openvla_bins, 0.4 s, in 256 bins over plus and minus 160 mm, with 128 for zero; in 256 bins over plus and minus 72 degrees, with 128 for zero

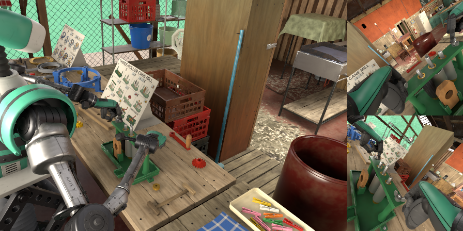R -93 139 1129, -8 65 76, 24 -72 65, 0, tips 21 44 80, 14 66 128, 6 43 75, -10 40 66, -22 38 60. L -263 26 1298, 27 81 52, -89 42 -19, 0, tips 21 -44 80, 14 -67 128, 6 -43 74, -10 -41 66, -22 -38 60. Base. Camera 840, 8 -87 -49

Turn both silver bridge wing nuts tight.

128 128 127 128 128 128 0 128 128 128 129 123 126 128 128 128 128 128 128 128 128 128 127 128 128 128 128 128 0 128 128 128 130 134 125 128 128 128 128 128 128 128 128 128 128 128 128
